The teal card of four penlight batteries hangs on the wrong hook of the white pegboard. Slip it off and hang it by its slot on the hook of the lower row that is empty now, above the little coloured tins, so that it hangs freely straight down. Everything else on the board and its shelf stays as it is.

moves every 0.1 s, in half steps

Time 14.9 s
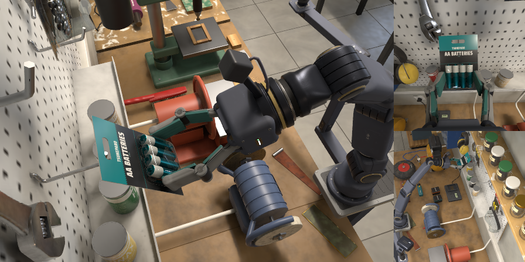C556 R486588299409531472470500596060e581623346

R500502500e466510529
R498508499e468510534
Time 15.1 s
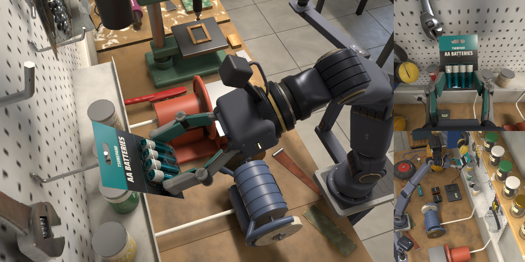C556 R486589298410532472470499595060e579624347

R494506506
R497506501
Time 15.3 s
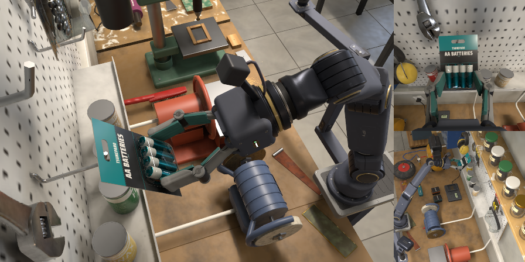C556 R486590299409531472471500596060e577624351

R496510495
R497510498499500502500
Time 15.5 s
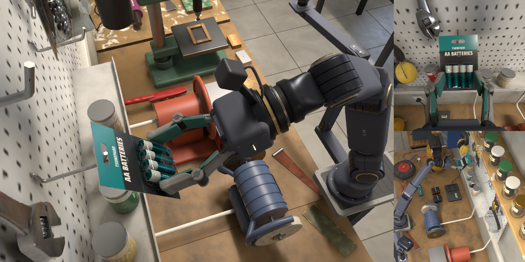C556 R485591299409531472471500596060e577624352

R495512497497500505500
R493514496499500506500
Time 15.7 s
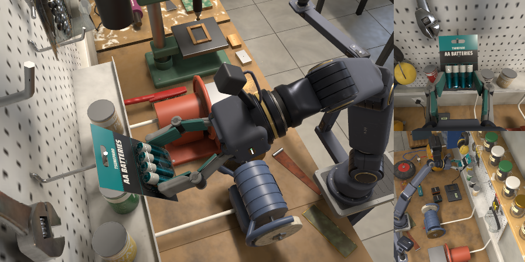C556 R484593298408528472471500596060e579624353

R493514496499500506500
R495512497498500508500
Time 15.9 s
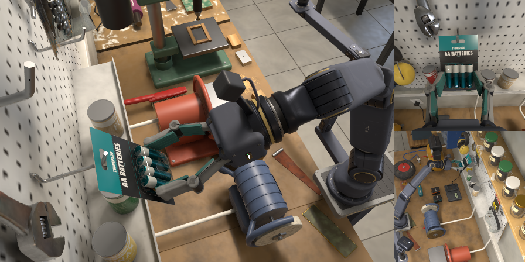C556 R483594298408526472471500596060e581623354

R496512500
R497510498
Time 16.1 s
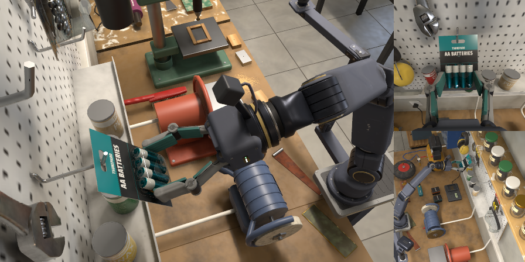C556 R483595298407524472471500596060e583622355

R497506498499500502500
R495504497500500504500
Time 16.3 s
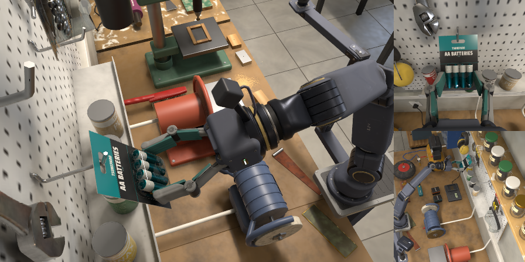C556 R482596298407523472471500596060e583622355

R489506498498500511500
R484508495494500518500
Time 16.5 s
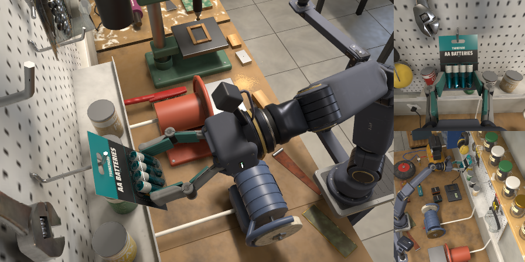C556 R481597297406518472471499596060e585622355

R478512494492500525500
R474512494490500529500
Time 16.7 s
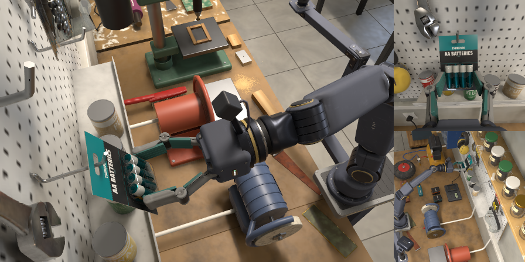C556 R478598297404507471471500596060e588621355

R475510495490500529500
R482510491493500524500
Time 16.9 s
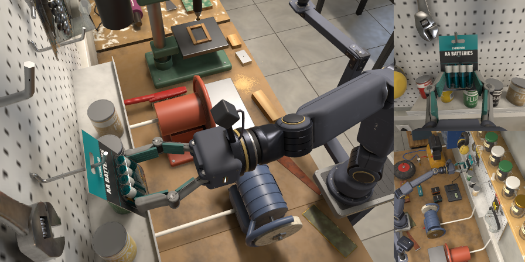C556 R475599296404496471471500596060e590621353

R485510494495500520500
R482510494493500519500
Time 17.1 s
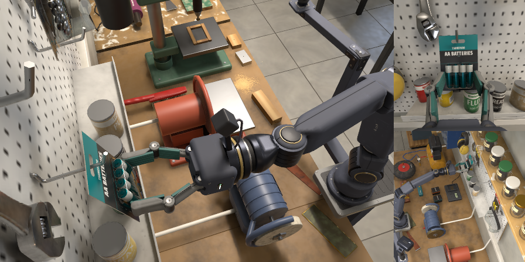C556 R474601296405489472472499596060e590621352

R479510492493498519500
R477508491494498522500e454512522
